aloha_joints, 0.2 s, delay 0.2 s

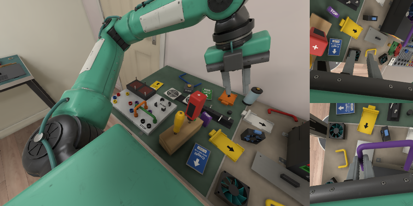R joints 106 52 -85 104 -53 92 -50, 508 -197 222, -22 39 -90, 95 31 -9, 10. L joints 107 41 -70 121 111 -82 -78, 437 57 285, 15 -44 -89, 22 -86 46, 26. Torso joints 483. Base. Camera 114 55 476, 51 48 -71, 68 -73 0
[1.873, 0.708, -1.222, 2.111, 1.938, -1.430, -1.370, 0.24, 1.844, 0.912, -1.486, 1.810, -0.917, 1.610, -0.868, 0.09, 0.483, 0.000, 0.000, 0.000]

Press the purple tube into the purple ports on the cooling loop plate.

[1.820, 0.551, -1.281, 2.059, 1.747, -1.238, -1.212, 0.24, 1.785, 0.895, -1.439, 1.991, -0.837, 1.386, -0.799, 0.00, 0.482, 0.000, 0.000, 0.000]
